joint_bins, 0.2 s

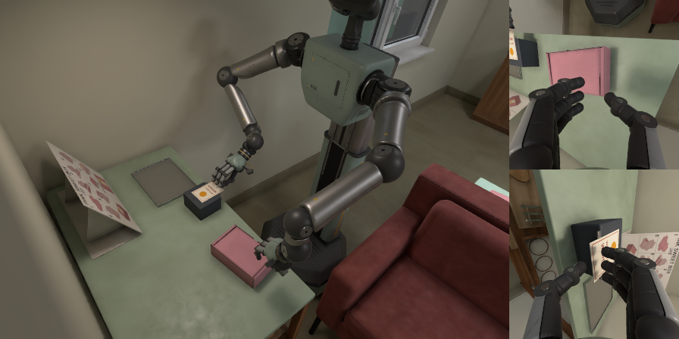R joints 58 40 -121 113 45 -61 66, 529 -112 866, 81 13 -57, 57 8 82, 22, tips 0 -21 145, 23 20 147, 0 18 147, -23 19 147. L joints 88 41 -110 51 -71 39 20, 612 343 946, -8 -46 -88, -14 88 -44, 31, tips 0 25 145, 23 -23 146, 0 -23 146, -23 -23 146. Torso joints 813. Base. Camera 1029 762 1824, -46 -60 -65, -82 56 7

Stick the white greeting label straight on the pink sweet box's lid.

127 128 137 122 111 131 138 34 128 130 127 128 126 127 128 127 127 128 126 127 128 128 128 129 128 128 128 62 128 128 128 128 128 128 128 128 128 128 128 128 128 128 128 128
